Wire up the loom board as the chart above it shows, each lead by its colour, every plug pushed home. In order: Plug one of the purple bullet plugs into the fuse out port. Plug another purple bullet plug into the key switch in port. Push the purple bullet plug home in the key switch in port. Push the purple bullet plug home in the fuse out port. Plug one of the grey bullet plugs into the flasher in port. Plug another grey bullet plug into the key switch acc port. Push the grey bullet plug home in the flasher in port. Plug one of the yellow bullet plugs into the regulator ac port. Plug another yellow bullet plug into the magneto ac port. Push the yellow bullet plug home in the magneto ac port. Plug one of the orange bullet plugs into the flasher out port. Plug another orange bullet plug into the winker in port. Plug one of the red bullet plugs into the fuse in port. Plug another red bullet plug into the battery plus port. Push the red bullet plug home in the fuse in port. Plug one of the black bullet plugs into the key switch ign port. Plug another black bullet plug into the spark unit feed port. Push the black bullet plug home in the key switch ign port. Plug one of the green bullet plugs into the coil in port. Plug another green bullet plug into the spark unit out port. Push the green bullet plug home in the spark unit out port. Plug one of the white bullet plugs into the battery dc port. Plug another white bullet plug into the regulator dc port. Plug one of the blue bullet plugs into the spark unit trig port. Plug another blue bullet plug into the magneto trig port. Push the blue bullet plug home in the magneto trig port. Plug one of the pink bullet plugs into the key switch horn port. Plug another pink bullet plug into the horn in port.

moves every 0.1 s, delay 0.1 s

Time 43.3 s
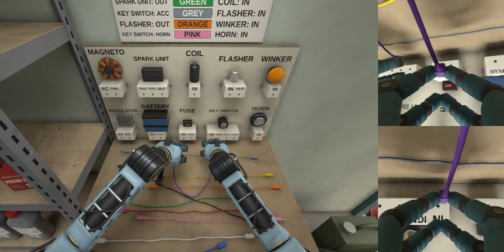C541 R521635373496549587400501494006t519493631i519514631m481505630r481495630e561620260 L488622355526562574406500534006t519510630i519488631m481495630r481505630e425617263 E500541

R503498511t500522488i501464477m500470478r500530478
R500499509i501464477
R499499508t500517492i501471484m500477485r500523485
R500499506i501471484
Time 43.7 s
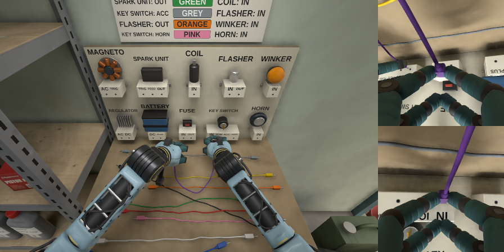C541 R523635377492544589401502490005t519493631i519514631m481505630r481495630e564619261 L488622355526562574406500534006t519510630i519488631m481495630r481505630e424617263 E500541

R500498506503501500500i501471484
R500497505506502500500i501471484
R500497504507502500500t500517491i501471484
Rt500521488i501466479m500472480r500528480
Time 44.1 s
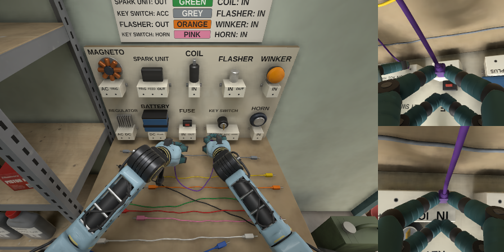C541 R522634379493541591400502491006t519492631i519514631m481505630r481495630e563619262 L488622356526562574406500534006t519510630i519488631m481495630r481505630e424617263 E500541

R500498503503501500500t499524485i501462474m500468475r500532475
Rt499527482i501458469m500464470r500536470
Rt499530479i501455463m500461464r500539464
Rt500532476i501453457m500459458r500541458
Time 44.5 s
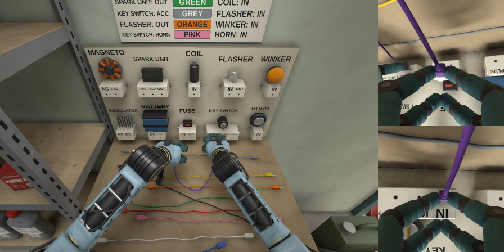C541 R522634380494538592400503492005t518493630i519514631m481505630r481495630e562619262 L488622356526562574406500534006t519510630i519488631m481495630r481505630e424617263 E500541

R501498503504502501500t500533474i501452454m500458455r500542455
R502498505508505502500t500533475i501452454m500458456
R502497506511506502500i501452455r500542456
R501497508510506502500
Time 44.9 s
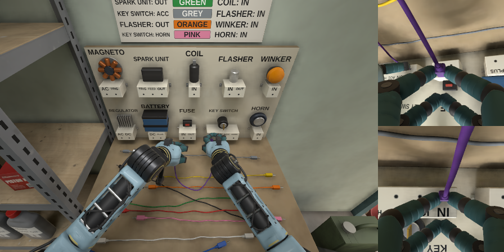C541 R523634380496534594400501495004t518493630i519514630m481504629r481496629e560620261 L488622356526562574406500534006t519510630i519488631m481495630r481505630e424617263 E500541

R502498509508504501500
R502499510
R502500511
R502501509
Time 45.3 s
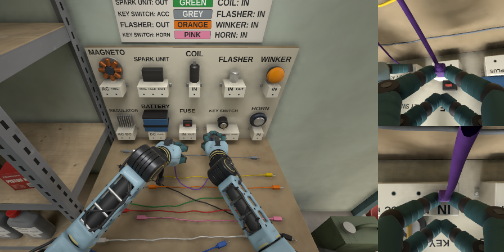C541 R523633383499526597400500499004t518494630i519514630m481504629r481496629e555620260 L488622356526562574406500534006t519510630i519488631m481495630r481505630e425617263 E500541

R501499507
Rt500532476i501451454
hold
hold
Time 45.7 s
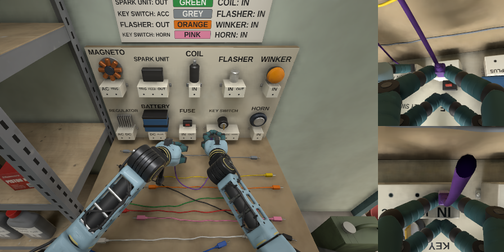C541 R522633384500526597400500499004t518493630i519514630m481504629r481496629e555619262 L488622356526562574406500534006t519510630i519488631m481495630r481505630e425617263 E500541

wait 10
R502499503
hold
hold
hold
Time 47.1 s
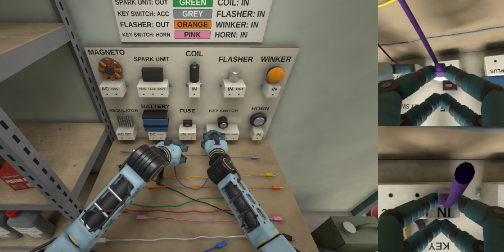C541 R522633384499526597400500499004t518493630i519514630m481504629r481496629e555619262 L488622356526562574406500534006t519510630i519488631m481495630r481505630e425617263 E500541

hold
hold
hold
R501499502t500525484i501459469m500464470r500536470 Lt499483492i501530482
R500499502t500509496i500483493m500486492r500514492
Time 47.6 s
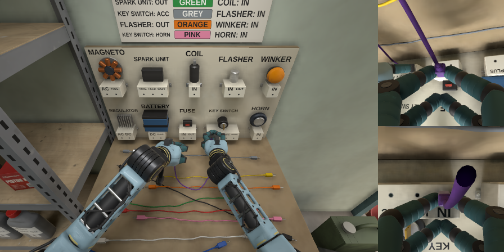C541 R522633384500526597400500499004t518493630i519514630m481504629r481496630e555619262 L488622356526562574406500534006t519510630i519488631m481495630r481505630e425617263 E500541

R499499501t500499500i500501500m500501500r500499500 Li501530482
R499499500t500497500i500503500m500503500r500497500 Lt500483492i501529482
R499499500t500496500i500505500m500505500r500495500 Li501529483
R499499499t500493500i500507500m500508500r500492500
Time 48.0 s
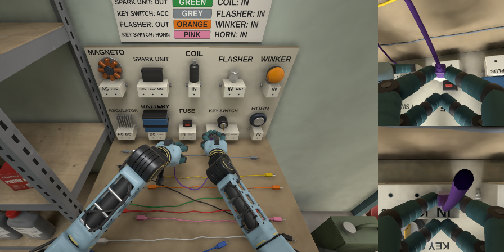C541 R522633384500526597400500500010t518490630i519516630m481507630r481493630e554619261 L488622356526562574406500534006t518510630i519488631m481495630r481505630e424617263 E500541

R499500496t501492501i500508501
R499502490t501492501i500507501m500506501r500494501
R500502478t501497501i500502501
R500501469t500501500i500495500
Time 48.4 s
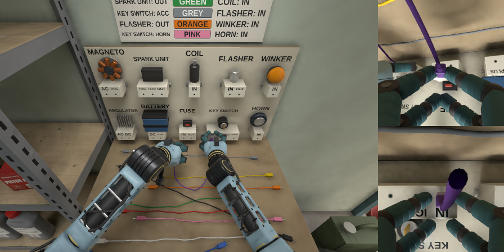C541 R522633382500525597400500500025t519482631i519523631m481515630r481485630e554620260 L488622355526562574406500534006t518510630i519488631m481495630r481505630e424617262 E500541

R500500473i500493500m500502501
Rr500499500
Rm500501500
hold
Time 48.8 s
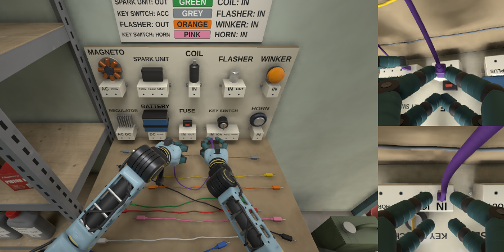C541 R522634374500526597400500500018t519483631i519517631m481516631r481484631e556623253 L488622356526562574406500534006t518510630i519488631m481495630r481505630e424617263 E500541

hold
Rt500505500i500495500m500495500r500504500
R501499500
R501499501t500505500i500495500r500504500
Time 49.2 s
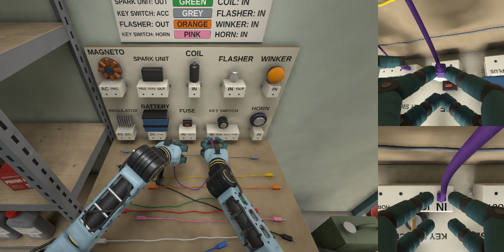C541 R522634374500525597400500500013t519486631i519515631m481515631r481485631e556623252 L488622355526562574406500534006t518510630i519488631m481495630r481505630e424617263 E500541

R501499503t500504500i500496500m500496500r500504500
R500499506t500508497i500488495m500488495r500512495
R500499509t500501500i500498500m500498500r500502500
R500499510t500505498i500491496m500491496r500508497
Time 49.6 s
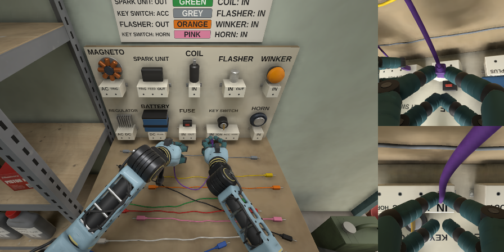C541 R522634376500526597400500500000t519492630i519508630m481507629r481493629e556622254 L488622355526562574406500534006t518510630i519488631m481495630r481505630e424617263 E500541

R501499512t500506498i500490496m500492497r500507497
R501499512t500507497i500488495m500491496r500509496
R502499513t500508497i500488495m500491496r500509496
Rt500509496i500487494m500490495r500510495
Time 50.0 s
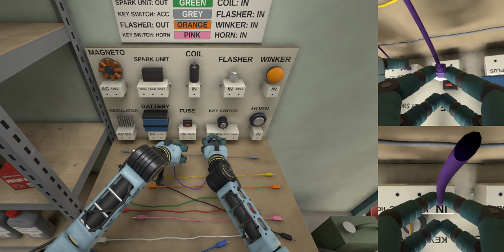C541 R522634379500526596400500500001t519491630i519508629m481506629r481494629e555622257 L488622356526561574406500534006t518510630i519488631m481495630r481505630e424617264 E500541

Ri500486494m500489494r500511494
Rt499510496i500484493m500488494r500512494
Rt499511496i500483493m500487493r500513493
Rt499511495i500482491m500486492r500514492
Rt500512495i500481491m500484492r500515492
Rr500516492
R501499506t500507497i500487494m500491495r500509495
R501499504501500500500t499497500i500501500m500504500r500496500
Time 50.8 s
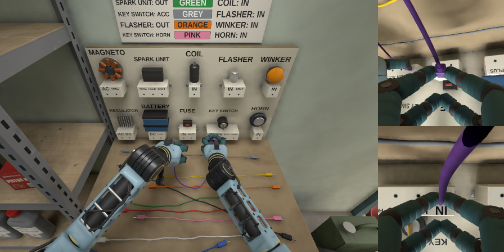C541 R522634380500527596400500500000t519492629i519508629m481505629r481494629e555621258 L488622356526561574406500534006t518510630i519488631m481495630r481505630e425617264 E500541

R501499502t499489502i500510502m500513502r500488502
R501499501t499489502i500512502m500514502r500487502
R501500499t500489502i500513502
R501498494499501500500t500496500i500507501
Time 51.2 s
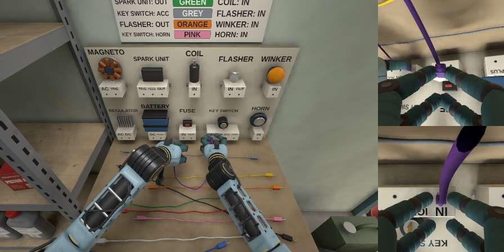C541 R522634379500527596400500500018t518482631i519517631m481516631r481484630e555621257 L488623356526562574406500534006t518510630i519488631m481495630r481505630e425616263 E500541

R501489483493501500500i500502500
R502479471486501500500t500501499i500499500 L502499498500499500500
R511473457478500500500t500501500 L510503503501493499500
R523471448473499500500 L521509509503484499500
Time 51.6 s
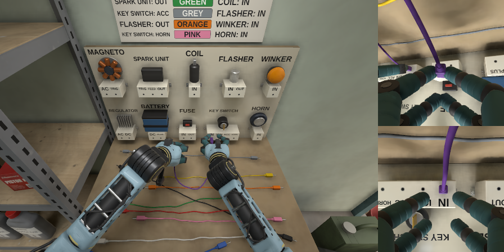C541 R523630373501536593400500501024t518480631i519521631m481520631r481481631e557622255 L488623355526562574406500533006t518510630i519488631m481495630r481505630e425617263 E500541

R545477453476499500500 L532520520505475499500
R562485464483499500500 L538528530506472500500t501479489i499534478m500528480r500472480
R562492477490500500500 L530530533505479500500t501476486i499538473m500532475r500468475
R550495486494500500500 L517527530t501472483i499542467m500536470r500464470
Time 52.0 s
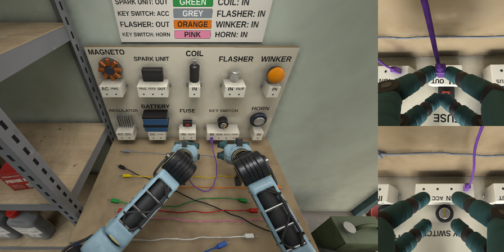C541 R538623358500558581400500500023t518480631i519520631m481520631r481481631e567622252 L498630364505558582400500506005t518510630i519489631m481495630r481505630e440617265 E500541

R528496492 L505518519t500470480i500545461m500539464r500461464
Lt500467477i500547456m500542459r500459459
R502498498 Lt500466475i500548452m500543455r500458455
Lt500470480i500545461m500539464r500461464
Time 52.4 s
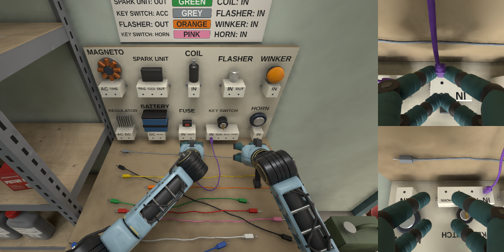C541 R548623355500562579400500500023t518480631i519520631m481520631r481481631e575621248 L500636370500556583400500500004t519510630i519489631m481495630r481504630e448614269 E500541

Lt500475486i500540470m500534473r500467473
R500500499 Lt500480490i499534478m500528481r500473481
Lt500484493i499529483m500523486r500478486
L498498503505503501500t500483492
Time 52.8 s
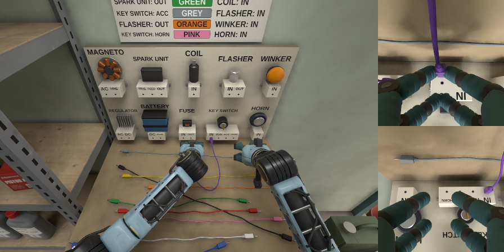C541 R548623355500562579400500500023t518480631i519520631m481520631r481481631e575621248 L500636371500556583400500500005t519510630i519489631m481495630r481505630e448614269 E500541

L497496510512509502500
L497496514514512502500
L497497515510509501500t500480490i500531481m500526483r500475483
L498499512t500477488i500536476m500530478r500470478
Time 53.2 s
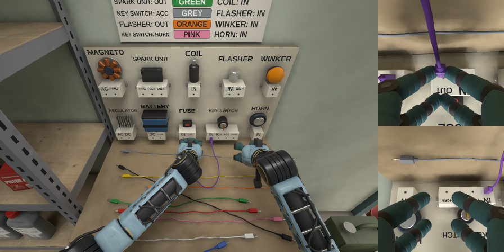C541 R548623355500562579400500500023t518480631i519520631m481520631r481481631e575621248 L500635374507546588400497509006t519510631i519489631m481495630r481505630e445615269 E500541

L500499509r500471479
L500499507t500483491i500529483m500523485r500477485
L500498506
L499498506502499500500
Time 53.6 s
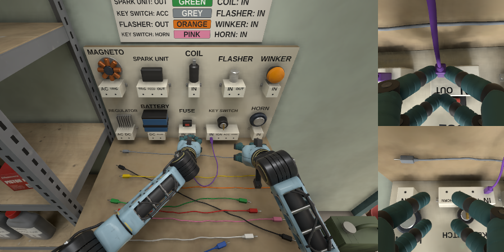C541 R548623355501562579400500500023t518480631i519520631m481520631r481481631e575621248 L500635378509544589401497512005t518510631i519489631m481495630r481505630e444613271 E500541

L499497505506498499500
L499497504507497499500
Lt500481491i500531481m500526483r500475483
L499499502503499500500t500477488i500536476m500530478r500470478
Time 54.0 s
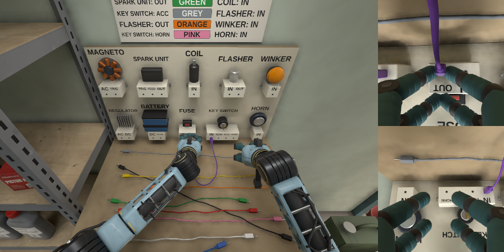C541 R548623356501561579400500500023t518480631i519520631m481520631r481481631e575621249 L499634380507539592400497509005t519510630i519489631m481495630r481505630e445613272 E500541

L499499502t500474485i500539471m500534473r500466473
Lt500471482i500543465m500538467r500463467
Lt500468479i500546459m500540461r500460462
L498499503503498499500t500466475i500548453m500543455r500458456
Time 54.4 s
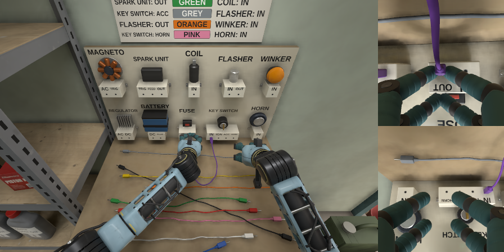C541 R548623356501561579400500500023t518480631i519520631m481520631r481481631e575621249 L500634380507538592400497509005t519510630i519489631m481495630r481504629e446613271 E500541

L497498504508494498500
L497498506511492497500m500542456
L497498507510493497500t499467476
L496498508507496498500
